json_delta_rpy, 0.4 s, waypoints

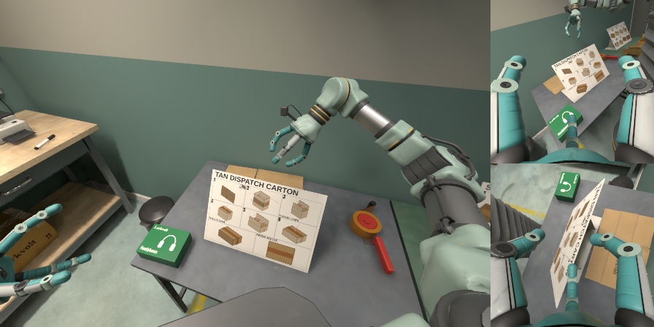R 529 -280 384, 3 62 -78, 67 -60 -45, 73, tips 0 -55 147, 34 20 147, -34 20 147. L 395 257 380, 30 -95 -8, -91 -31 27, 142, tips 0 82 147, 71 -41 147, -71 -41 147. Base. Head -18 40. Camera 106 -26 760, 73 -24 -65, -31 -95 0

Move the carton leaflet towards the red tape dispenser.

{"right": {"position": {"x": 19.9, "y": -8.1, "z": -89.2}, "rotation": {"roll": 1.9, "pitch": 3.5, "yaw": 5.9}, "grip": 0.52, "thumb": {"thumb_x": 0.0, "thumb_y": -0.2, "thumb_z": 0.2}, "index": {"index_x": 0.0, "index_y": 0.1, "index_z": -0.1}, "middle": {"middle_x": -0.1, "middle_y": 0.1, "middle_z": -0.1}}, "left": {"position": {"x": 0.4, "y": 0.0, "z": -0.1}}, "base": {"forward": 0.0, "left": 0.2, "turn_left": 0.0}}
